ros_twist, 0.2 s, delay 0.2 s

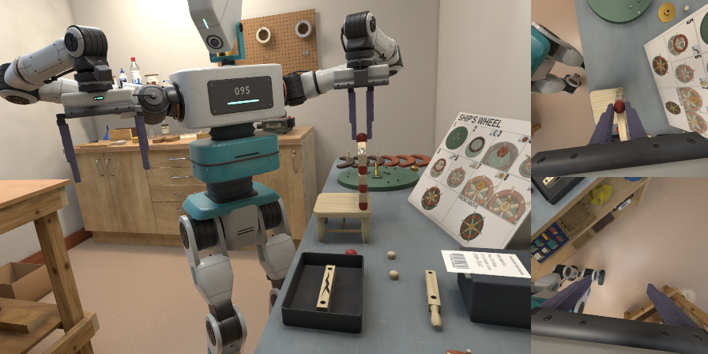R 285 -389 246, 0 0 -100, 0 -100 0, 128. L 422 197 248, 0 0 -100, 67 74 0, 26. Base. Camera 1090 -437 392, -86 44 -25, 48 87 -9

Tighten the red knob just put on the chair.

right_twist: {linear: {x: 0.000, y: 0.000, z: 0.000}, angular: {x: 0.00, y: 0.00, z: 0.00}}
right_gripper: {position: 0.128}
left_twist: {linear: {x: 0.000, y: 0.000, z: 0.000}, angular: {x: 0.00, y: 0.00, z: 0.00}}
left_gripper: {position: 0.038}
cmd_vel: {linear: {x: 0.000, y: 0.000}, angular: {z: 0.00}}
